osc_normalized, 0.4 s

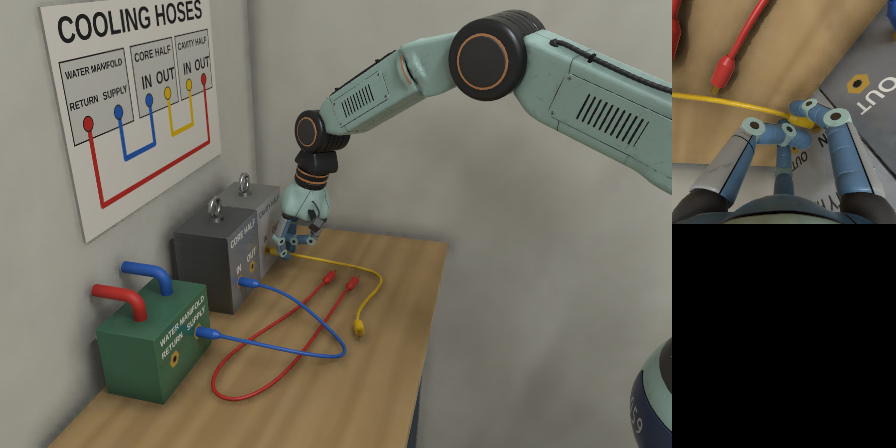R 591 -374 54, 24 -5 -97, 96 -14 24, 21, tips 0 23 116, 14 8 147, -14 8 147. Base. Camera 401 604 565, 10 -90 -41, -99 -11 0

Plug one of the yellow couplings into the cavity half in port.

[0.000, 0.000, 0.000, 0.000, 0.000, 0.000, 0.95, 0.000, 0.000, 0.000, -0.080, -0.043, -0.033, 0.092, -0.049, -0.042, 0.000, 0.000, 0.000]
